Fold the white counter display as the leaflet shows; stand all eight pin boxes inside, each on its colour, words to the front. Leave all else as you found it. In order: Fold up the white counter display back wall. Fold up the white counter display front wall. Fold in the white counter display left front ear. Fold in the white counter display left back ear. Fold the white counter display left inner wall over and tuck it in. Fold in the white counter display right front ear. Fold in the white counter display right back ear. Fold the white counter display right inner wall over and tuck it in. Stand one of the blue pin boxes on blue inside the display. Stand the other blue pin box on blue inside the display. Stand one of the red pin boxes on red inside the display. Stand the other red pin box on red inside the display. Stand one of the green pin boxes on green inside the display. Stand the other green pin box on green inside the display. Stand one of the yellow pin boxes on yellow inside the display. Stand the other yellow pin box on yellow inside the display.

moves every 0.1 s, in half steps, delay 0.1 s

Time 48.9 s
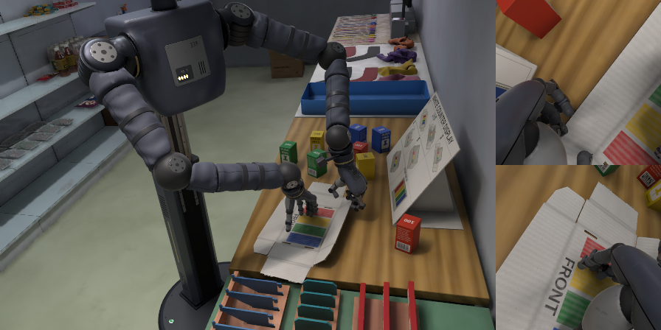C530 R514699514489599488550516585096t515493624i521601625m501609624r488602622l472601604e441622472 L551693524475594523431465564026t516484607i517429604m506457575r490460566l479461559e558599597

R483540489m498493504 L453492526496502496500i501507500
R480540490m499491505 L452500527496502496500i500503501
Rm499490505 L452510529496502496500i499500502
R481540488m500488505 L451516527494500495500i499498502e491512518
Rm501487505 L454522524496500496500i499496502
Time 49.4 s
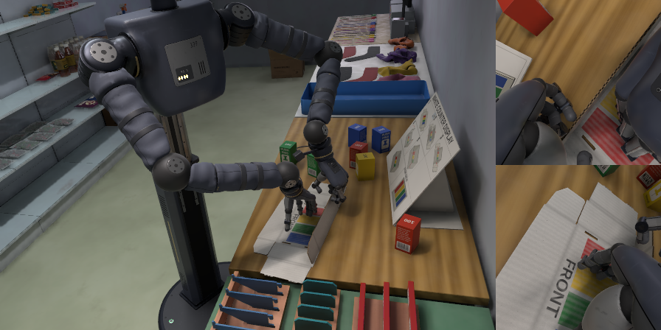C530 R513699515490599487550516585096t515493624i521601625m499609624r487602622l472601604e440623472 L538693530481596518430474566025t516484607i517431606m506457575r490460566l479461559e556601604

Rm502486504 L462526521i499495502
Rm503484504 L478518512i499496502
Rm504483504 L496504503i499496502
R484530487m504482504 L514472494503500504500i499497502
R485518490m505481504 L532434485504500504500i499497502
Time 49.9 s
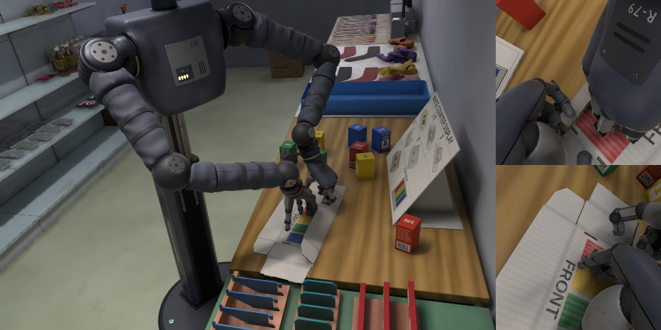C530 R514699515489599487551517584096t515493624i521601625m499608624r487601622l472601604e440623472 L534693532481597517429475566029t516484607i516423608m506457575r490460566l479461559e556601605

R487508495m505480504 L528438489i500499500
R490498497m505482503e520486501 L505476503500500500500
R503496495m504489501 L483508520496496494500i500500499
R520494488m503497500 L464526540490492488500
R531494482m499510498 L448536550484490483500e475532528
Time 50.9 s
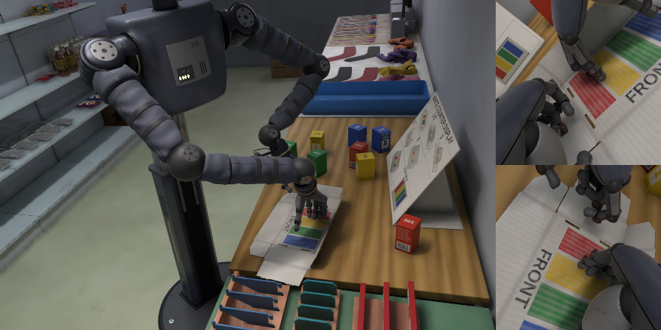C530 R521698509482597481549525583093t515493624i521601625m504600626r487602622l472601604e449618475 L517698544502600499419502559029t516484607i516422608m506457575r490460566l479461559e547612613

R496522494 L447524502491494487500
R492530489m499502500 L471514499495496493500
R491534487m499504500 L492508498497498496500
R490538484m499504501
R490538484m498505502 L504502497
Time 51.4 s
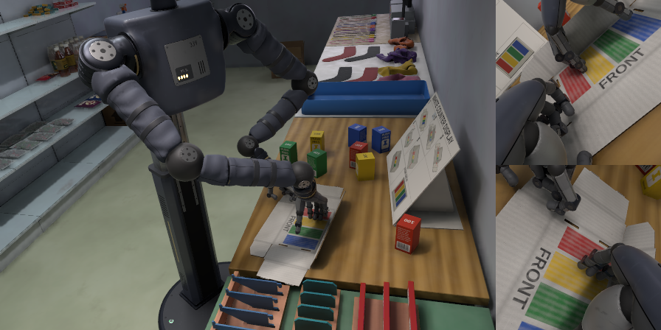C530 R521700509486598485549520585093t515493624i521602625m505599623r487602622l472601604e448619476 L507702545512599492417514554029t516484607i516422608m506457575r490460566l479461559e536624609

Rm498505503
Ri500499501m497505503
Ri499498501m497506504
hold
Rm496508504
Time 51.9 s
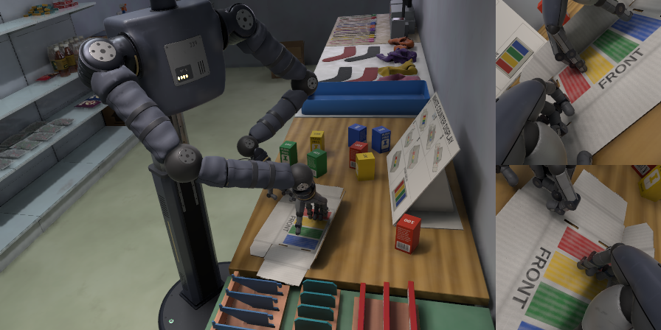C530 R521700510488598486549518585091t515493624i521600626m505598624r487602622l472601604e447620476 L507702545512599492417514554029t516484607i516422608m506457575r490460566l479461559e536624609

Rm496509503 L506502496
Rm496510503 L509504496
Ri500501499 L509504496
Rm496511502
Rm495512502
hold
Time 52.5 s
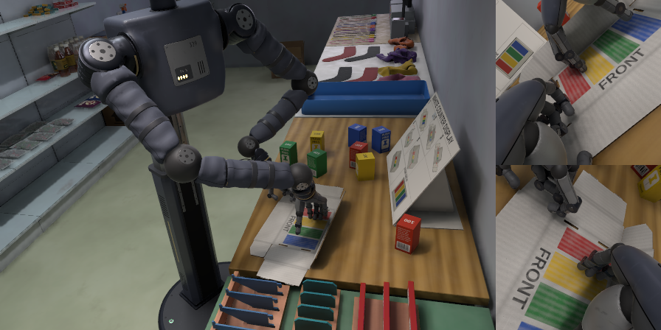C530 R521699509488598486549518585092t515493624i521601625m505598625r487602622l472601604e447620476 L507703544512599492417514554029t516484607i516422608m506457575r490460566l479461559e537624609

Rm495512502
L496502491
Rm495513501 L484504483
L488514483504498504500
Rm494513501 L501524489506498510500
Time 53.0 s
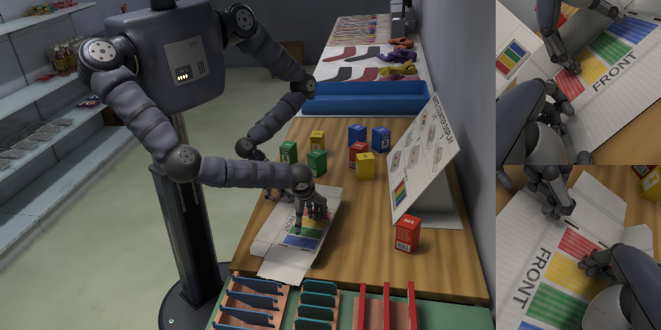C530 R521699509488598486549518585092t515493624i521601625m505599625r487602622l472601604e447620476 L504704542511599493417513554029t516484607i516422608m506457575r490460566l479461559e534626607

Rm494513501 L509526496507500513500
L513522497507500513500e512492490
L516514495505500507500e513492491
R492538489 L522510493
R490538488 L522508493496500494500
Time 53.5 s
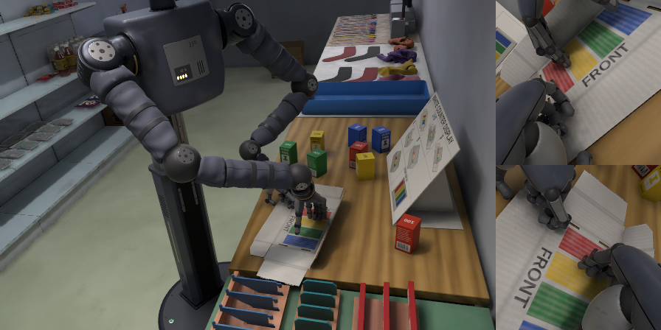C530 R520699509488598486549518585093t515493624i521601625m504599625r487602622l472601604e447620476 L505707541503600498416504554028t516484607i516424607m506457575r490460566l479461559e536625606

R490538488 L518502496490500484500
R489538490m496513501 L514498498487500478500
R488538492 L513494497486500479500t499499500
L512496495491500487500
Rm498512501 L512500495t498498499
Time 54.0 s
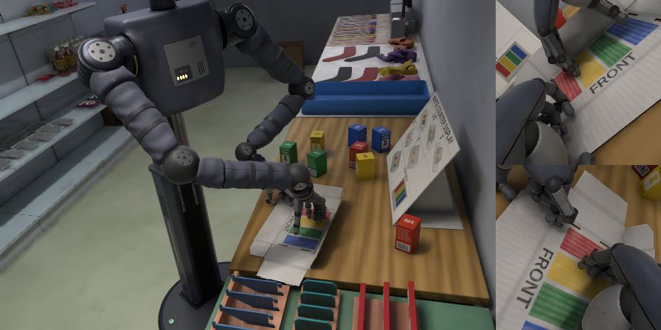C530 R520699509488598486550518585093t515493624i521601625m502600625r487602622l472601604e446620475 L506705541517598488418521553032t517486608i516422608m506457575r490460566l479461559e533628606

Lt498497499
Rm499512501 L513502496
Rm499512502 Lt497496498
Rm500512502 L513496496496500494500
Rm500511502 L515488497492500489500
L518482496492498489500t497496498
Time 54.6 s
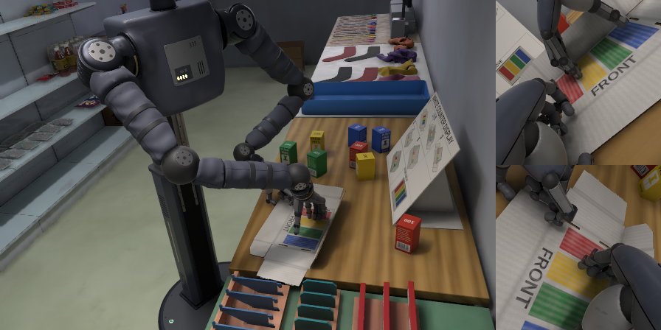C530 R520699509489598486550518585093t515493624i521601625m503600625r487602622l472601604e446620475 L506704541521597486419526553031t516486608i516422608m506457575r490460566l479461559e532628607

Rm500512501 L519480494494498490500t497495497
L522478491498500495500
Rm501512501 L526478489500500500500e521484497
L530476486503500504500t498495497
Rm502511501 L535474484504500506500
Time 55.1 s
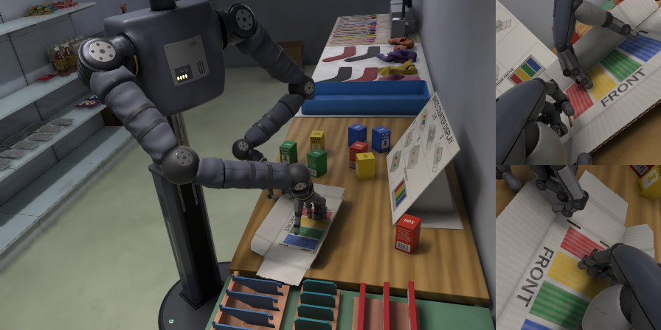C530 R520699509489598486551518584094t515493624i521601625m502602625r487602622l472601604e446620475 L508698540523596485419527553030t515485607i516422608m506457575r490460566l479461559e535626607

R488538492 L544472480t499495497
R490538493 L553476475502500501500
R493538492m503510501 L558488473500500500500t500497498
R496538491m502509502 L565504470
L561512473499498497500t501500499
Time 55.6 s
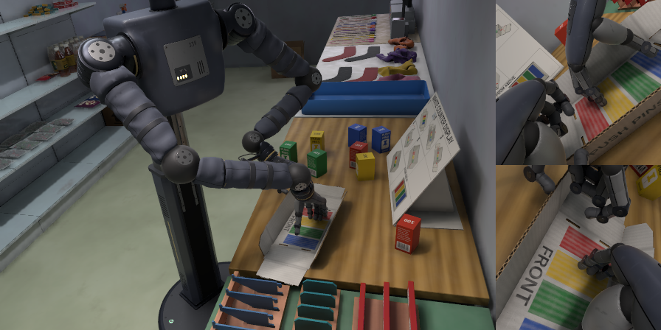C530 R521699509488598486551518584094t515493624i521601625m505601625r487602622l472601604e447620475 L519693535520597487419524553026t515480605i516422608m506457575r490460566l479461559e541620608

L552512477t500501500e514488489
L547516479498500499500t500502500e513490488
L544520480t500503500e509494491
Rm499511501 L529512488
L511498496t501502500
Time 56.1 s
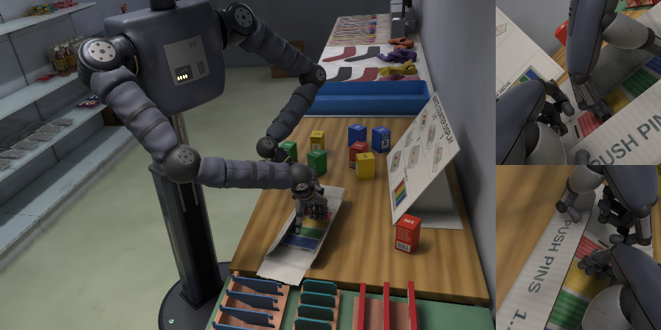C530 R521699509488598486550518584093t515493624i521601625m506600625r487602622l472601604e447620475 L528696531521597486419526553028t515483606i516422608m506457575r490460566l479461559e544618606

Rm498511501 L494466504
L481434511t500502500
Rm497512501 L487446509
L496480503t500501500
hold
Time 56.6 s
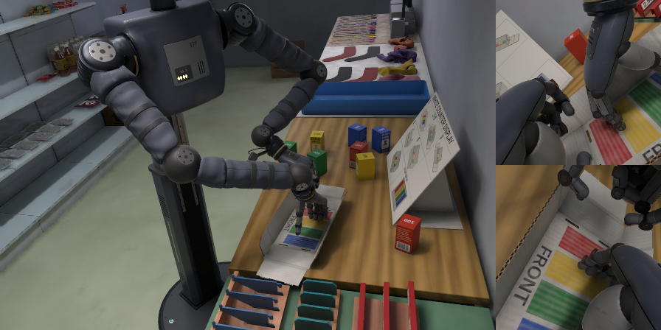C530 R521699509488598486550518585093t515493624i521601625m505601625r487602622l472601604e447620475 L524685533522597486419526552030t516484607i516422608m506457575r490460566l479461559e545616609

Rm497512501
hold
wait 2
L507504499
hold
Rm497512500 L505504498
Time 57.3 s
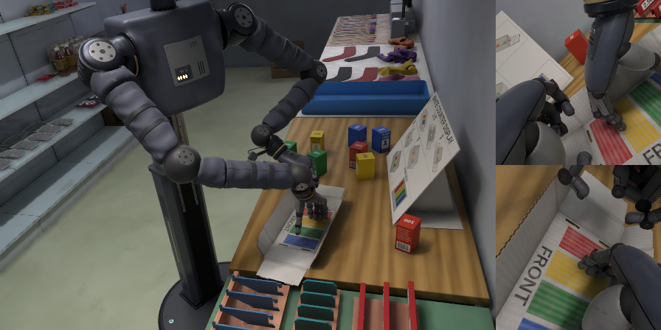C530 R521699509488598486550518585093t515493624i521601625m504601625r487602622l472601604e447620475 L524685533522597486419526552030t516484607i516422608m506457575r490460566l479461559e545616609

hold
Rm496513500
R491538491m496512501 L505496498t499505506i499493509
L506480501t499509514i499485518e509488500
L507472508497502501500t498519516i500479514
L503478524489506499500t498522509i501485505
L500488545479512496500t503517502i501489499
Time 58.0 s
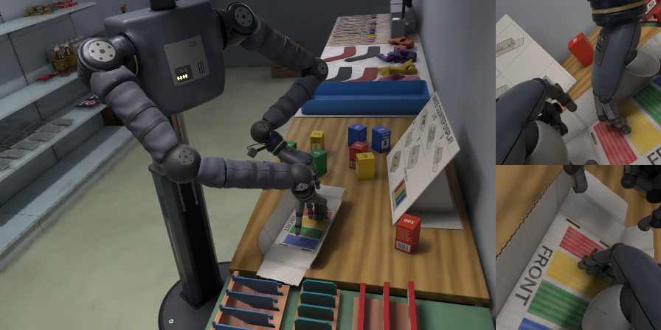C530 R521699509488598486550518585093t515493624i521601625m504601625r487602622l472601604e447620476 L524680534522596483420528553055t515500623i515402625m506457575r490460566l479461559e546613612

L500496567468518493500t501508499
Rm497511501 L498504575464518495500t500503499
L499506564470516498500
L502506541480512499500
L503504517491506500500
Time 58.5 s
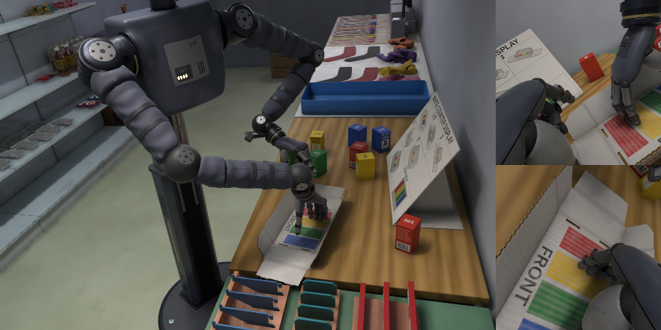C530 R521699509488598486550518585093t515493624i521601625m504600625r487602622l472601604e447620476 L522679550522587456429546554072t515512623i516394623m506457575r490460566l479461559e545603628

L504516502497502501500e501506494
L505548498e497526480
L508570497e488538476
L511568496e487536478
Rm497511502 L521552490
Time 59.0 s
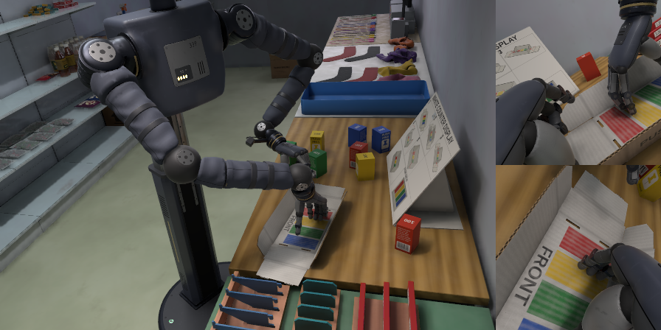C530 R521699509488598486550518585093t515493624i521601625m504601625r487602622l472601604e447620476 L522689552521585453430547554072t515512623i516394623m506457575r490460566l479461559e543609624

L532530485
L540512482
L549500482
L551492479
L547484470
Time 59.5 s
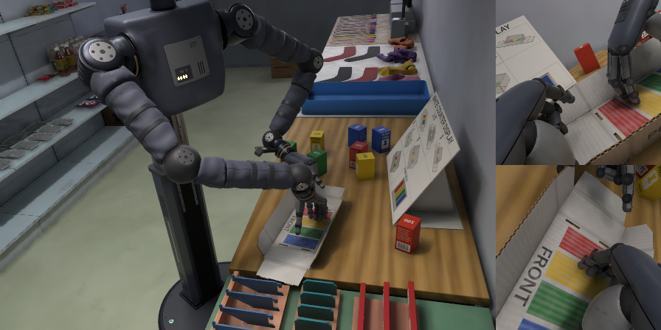C530 R521699509488598486550518585093t515493624i521601625m504600625r487602622l472601604e447620476 L531694548521586453430547554072t515513623i516394623m506457575r490460566l479461559e545608623

L540482457
L527482442e514496476
Rm497513501 L510488436
L492496436t501498501
L477504444
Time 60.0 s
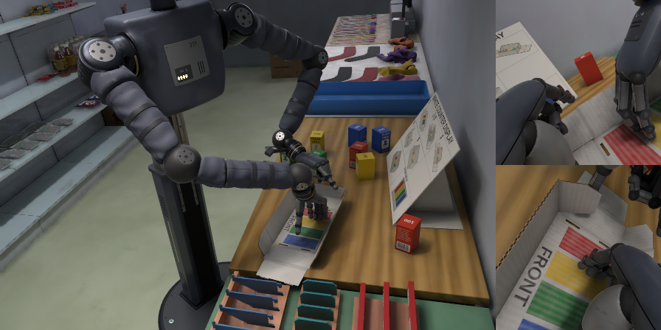C530 R521699509488598486550518585093t515493624i521601625m504600625r487602622l472601604e447620476 L537689535521586453430547554074t514514622i516394623m506457575r490460566l479461559e547609617

Rm496513500 L467510454t502497501
L465512467
Rm496514500 L472514479
L487504491t502500500e496510487
L507478499e512486504
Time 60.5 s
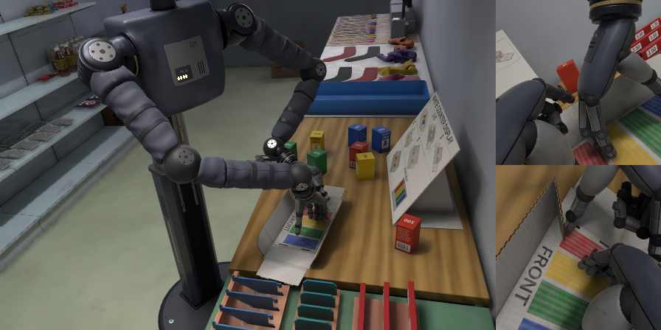C530 R521699509488598486550518585093t515493624i521601625m504601625r487602622l472601604e447620476 L528691525521586453430547554070t515510623i516394623m506457575r490460566l479461559e544616611

L526452506t502501499e520464522
L538436517t502502499e527446536
Rm497512501 L540440518t501502499
L531470509501500503500t499502500
L537494498504500506500
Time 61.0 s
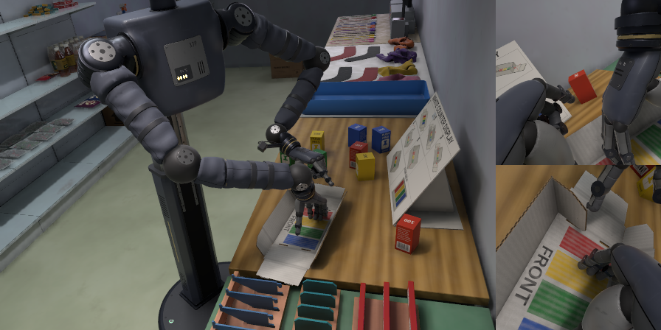C530 R521699509488598486550518585093t515493624i521601625m504601625r487602622l472601604e447620476 L534677529521586453430547554071t517512623i516394623m506457575r490460566l479461559e550604618

L563504491508500511500
L590504490512500515500
Rm497512501 L611502489515500519500
L620502489516500522500
L618502488516500522500e522450496
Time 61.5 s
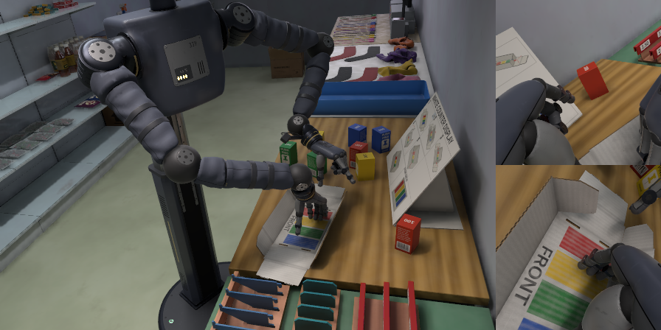C530 R521699509488598486550518585093t515493624i521601625m504601625r487602622l472601604e447620476 L554677527510592462425532558072t515513623i516394623m506457575r490460566l479461559e555592621

L606506489513500518500e519464485
L581518490511500514500e513486479
L553532493507500508500e508500479
L529536497504500504500
L514542498
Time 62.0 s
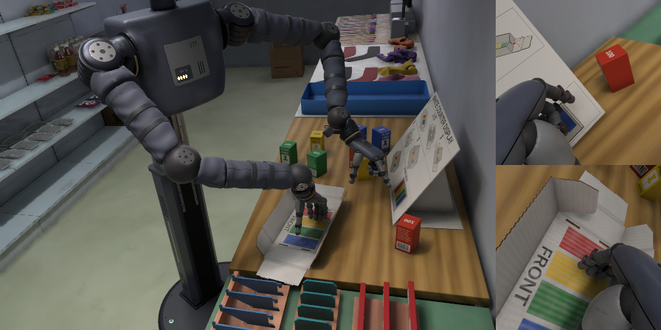C530 R521699509488598486550518585093t515493624i521601625m504601625r487602622l472601604e447620476 L575681526498596471422516561072t515513623i516394623m506457575r490460566l479461559e558589616

L505562498
L504574497
L497572501
L490556506
L481532511
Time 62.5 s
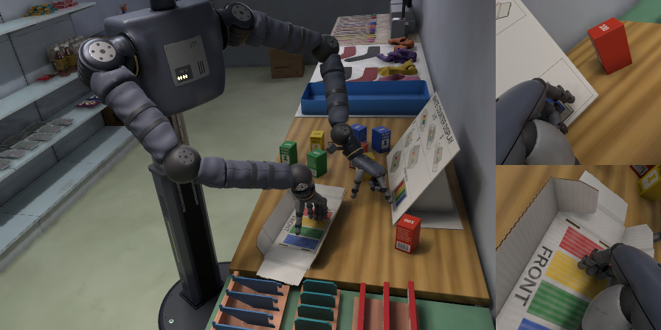C530 R521699509488598486550518585093t515493624i521601625m504601625r487602622l472601604e447620476 L574697526497596472422515561072t515513623i516394623m506457575r490460566l479461559e554600612

L472512515e495504511
L467500521e497492519
L464494522498500499500e497492523
L457486514497500496500
L448480501495500493500
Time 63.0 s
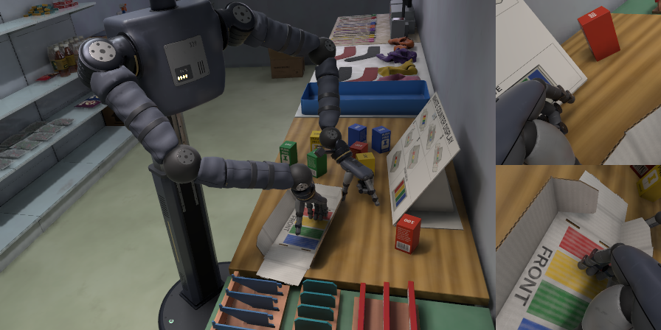C530 R521699509488598486550518585093t515493624i521601625m504600625r487602622l472601604e447620475 L564697531499596471422517560071t515512623i516394623m506457575r490460566l479461559e553599617

L445478485492500489500t500501500
L449482468488500487500
L459488452488500485500
L474496444489500486500
L490506444491500491500e491532460
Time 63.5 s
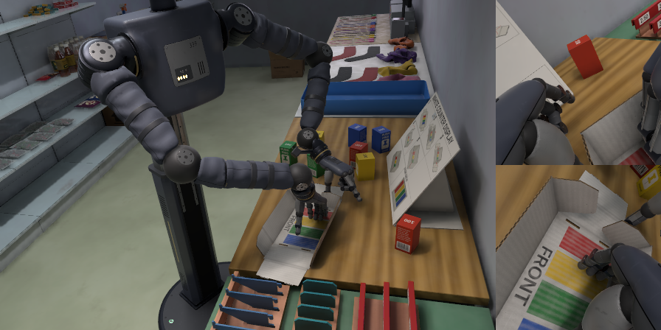C530 R521699509488598486550518585093t515493624i521601625m504601625r487602622l472601604e447620475 L550691524510592462425532558072t514512623i516394623m506457575r490460566l479461559e550607614

L501508453494500495500t502500500e496522464
Rm496512501 L505506473
L506506492t503499500
Lt502499501
Lt502498501
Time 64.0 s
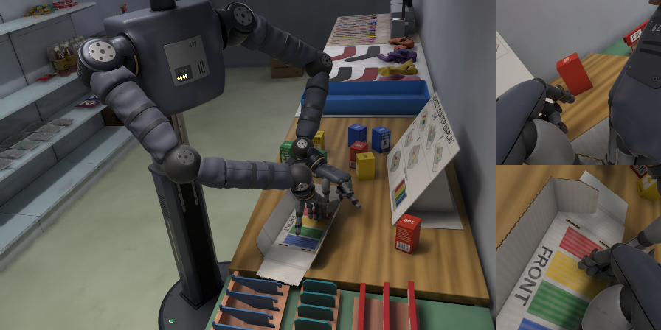C530 R521699509488598486550518585093t515493624i521601625m504601625r487602622l472601604e447620476 L549692516514590459427537557073t515513622i516394623m506457575r490460566l479461559e549610609

hold
hold
L506506496
Rm497513501 Lt500499500
hold
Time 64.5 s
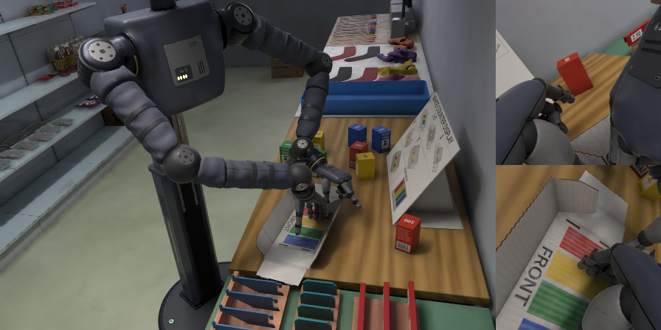C530 R521699509488598486550518585093t515493624i521601625m504601625r487602622l472601604e447620476 L549692516514590459427537557072t516512623i516394623m506457575r490460566l479461559e549610609

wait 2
Lt500499500
hold
Le491508509
Le480518521
Lt500501499e473524527
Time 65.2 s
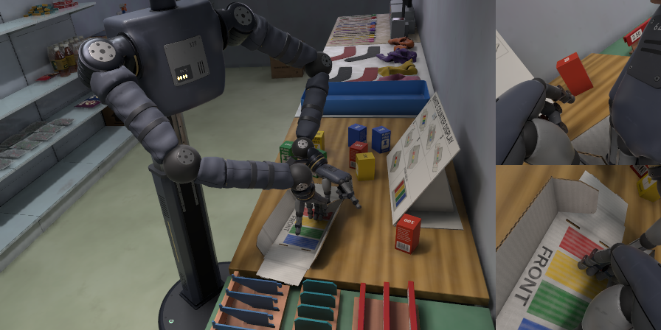C530 R521699509488598486550518585093t515493624i521601625m504601625r487602622l472601604e447620476 L549692516514590459427537557072t516512622i516394623m506457575r490460566l479461559e547612611

Lt499504498e470526528
Le469526527
Le465526525
Le464526522
Lt500501500e462526521
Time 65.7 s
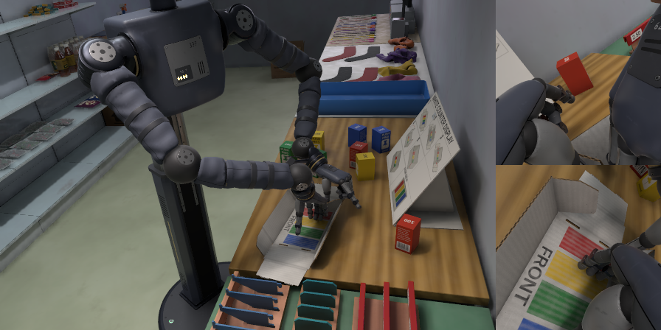C530 R521699509488598486550518585093t515493624i521601625m504601625r487602622l472601604e447620476 L549692516514590459427537557076t514516620i516394623m506457575r490460566l479461559e539618618

Le461528520
Le457528519
L506504496t501496502i500507502e457526514
L510508489t501494503i499517501e470522501
L514510480t501494503i499517498
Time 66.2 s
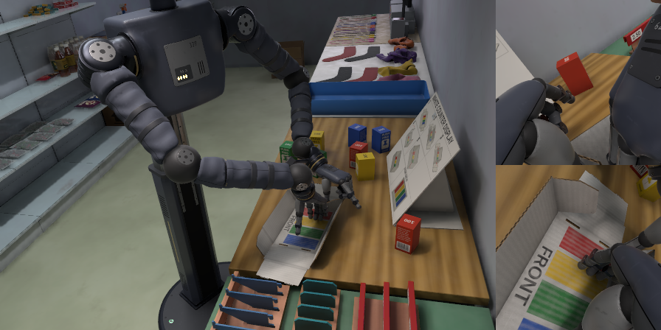C530 R521699509488598486550518585093t515493624i521601625m504601625r487602622l472601604e447620476 L550692516514590459427537557076t514517620i516396624m506457575r490460566l479461559e530624622

L510490489i500512492
Rm497514500 L502464510i501512483
L499446529t500490503i500508500m500500499r500500499
L502436537503500504500i500499509m500500498r500500498l500500499
L504444527t500487502i500501503m500500497l500499498e532450530
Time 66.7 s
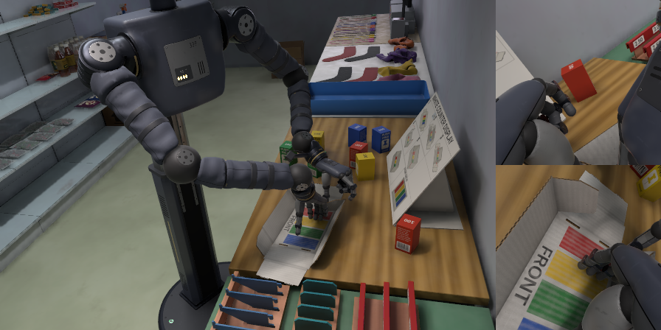C530 R521699509488598486550518585093t515493624i521601625m504601625r487602622l472601604e447620475 L549683518514590459427537557053t515507625i515420618m506457574r490460566l479461559e532618628

L506460510t500490501i501505495m500500497r500499498
L506476505504506502500t501492500i501506494r500499498l500500498
L505490516505516503500t500504498i499496493m500500503r500500502l500501502
Rm497513501 L508498542509534500500t500501497i500496492
Rm497512501 L509502567516552499500t500496492i500498493
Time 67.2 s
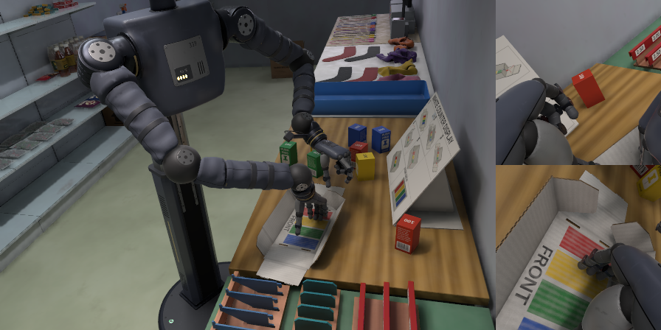C530 R521699509488598486550518585094t515493624i521601625m504602625r487602622l472601604e447620476 L549674524509592461432534565043t515497625i515422613m506457573r490460565l479461558e539605634

L508504582520564497500t500489485i501501496
L507506589521570495500t501483489i500506499m500500499
L506520590521572490500t501480499i502515495m500500497r500500497l501499498
L507538589519570489500t500503501i500499500m500499500r499500500l501500500
L505570579516562490500t500505494m500500501r500500501l500500501
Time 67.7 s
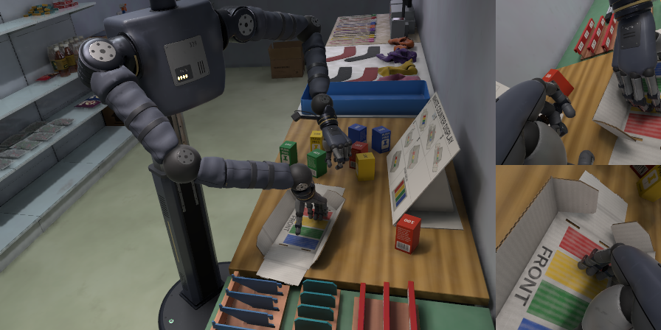C530 R521699509488598486550518585093t515493624i521601625m504601625r487602622l472601604e447620476 L549676548497597478486522597017t516476615i517431606m506456573r490460564l479461558e545582642

L506596564512550490500r500500502
L502604539507530495500t500501494
L503596515503514499500
L504570502
L505538498
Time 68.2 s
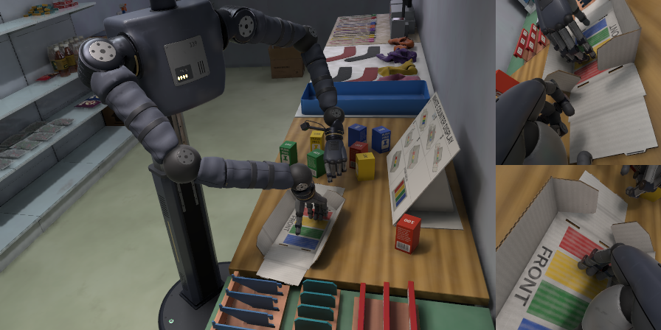C530 R521699509488598486550518585093t515493624i521601625m504601625r487602622l472601604e447620476 L548700561497599486519515597029t516484607i516422608m506456574r490460566l478461560e540598639

L505516498
hold
L505504498
hold
L506504496
Rm496513501 L504514496505500498500
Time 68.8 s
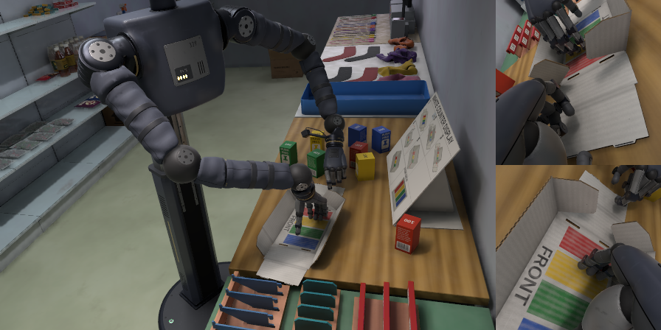C530 R521699509488598486550518585093t515493624i521601625m504601625r487602622l472601604e447620476 L548703561497599486519514597029t516484607i516422608m506456574r490460566l478461560e540600638

L504526496510500498500
L503528495514500498500
L502524492514500498500
L503514490510498498500
R493538492 L499514488504500502500
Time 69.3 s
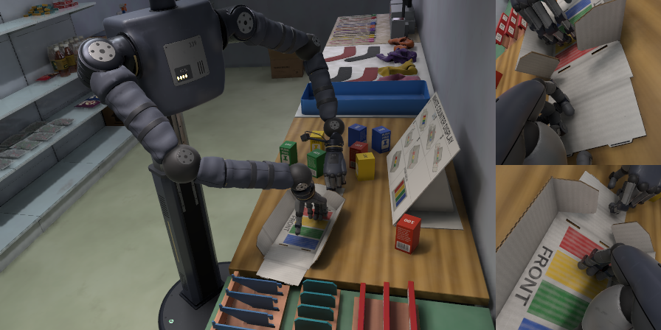C530 R521699509488598486550518585093t515493624i521601625m503601625r487602622l472601604e447620476 L548707560500600496518504598028t516484607i516424606m506456574r490460566l478461560e545599633

R495538493 L498510490491500504500
R494538495m497513500 L499504493479500505500
R494538495 L500500496477500506500
L500498496477500506500t501500500
R493538492m498516500 L500492491482500504500
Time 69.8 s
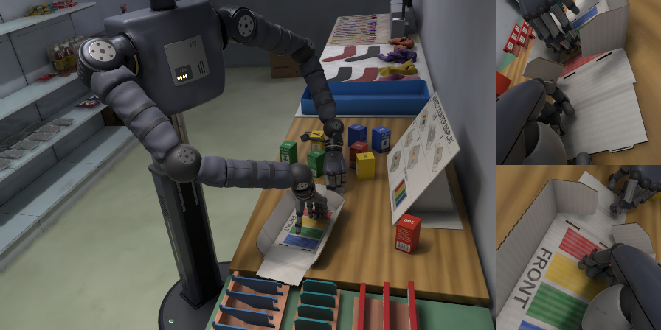C530 R521699510488598486550518585092t515493624i521601625m504598625r487602622l472601604e447620476 L548705559497598482519518597031t515485607i516422608m506456574r490460566l478461560e537604638

Rm498517500 L499486488
Rm498518500 L498478486
L497474485t502497499
L493472478t502496498
Rm497519499 L490470470t502495498
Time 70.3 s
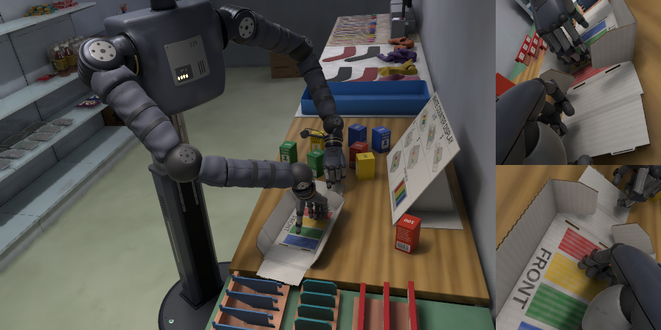C530 R521699510488598485550519585092t515493624i521601625m504598625r487602622l472601604e447620476 L547699557497598479518521596033t515487608i516422608m506456574r490460566l478461560e538600640

R490538488 L484470461t502494498
Rm498520499 L480474452t502494498
R489538486m498520499 L491486473t502494498
R489538486m498520499 L510504507501500503500t502495498
R489538486m498519499 L522526531504500502500
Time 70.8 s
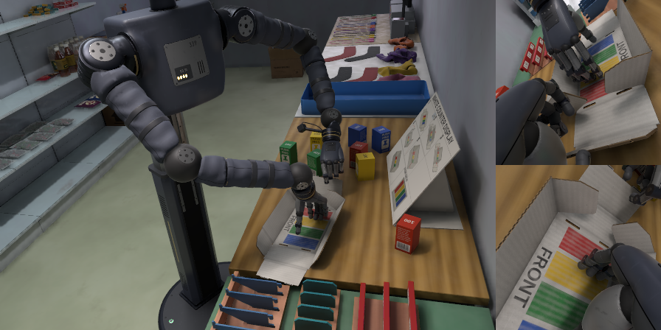C530 R521699509488598486550518585093t515493624i521601625m504601624r487602622l472601604e447620476 L545693554496598480519521596026t517481606i516422608m506456574r490460566l478461560e541595640

L526542538t500501501
L517550524502498501500t499503501e477536502
R494536495m496513501 L508548506t499503501
L497530483497500501500
Rm496513501 L490510466493500501500
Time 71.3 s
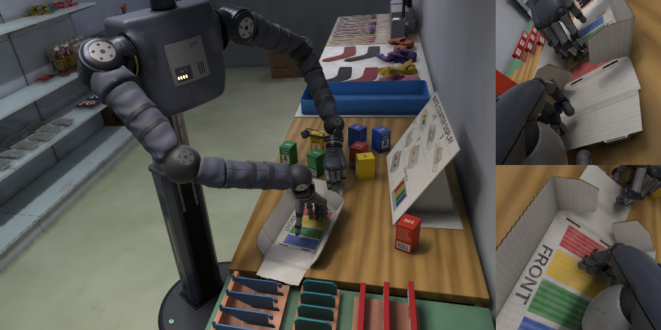C530 R521699509488598486550518585094t515493624i521601625m505602624r487602622l472601604e447620475 L548703559496598481518519596029t516483607i516422608m506456574r490460566l478461560e537602640

Rm496513501 L487494460490500502500t500501500
L487484460489500504500
Rm496512501 L492474471487500503500
R491538491 L497466480485500503500
Rm496512502 L497460483487500504500t499500500
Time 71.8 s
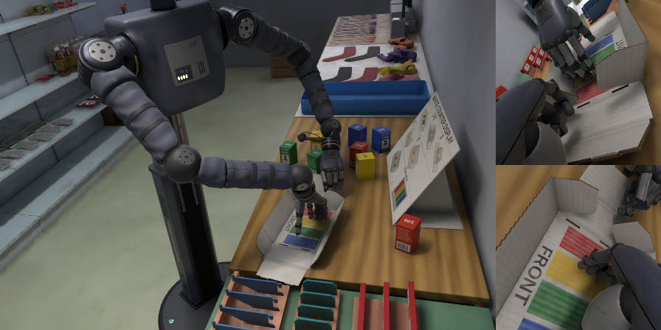C530 R521699509488598486550518585093t515493624i521601625m504601624r487602622l472601604e447620476 L543697549495595469518531593030t516484607i516422608m506456574r490460566l478461560e534606640

L495456479487500504500
L491450469487500503500
L486446457487500503500
L480452443489500504500
L475464434489500504500
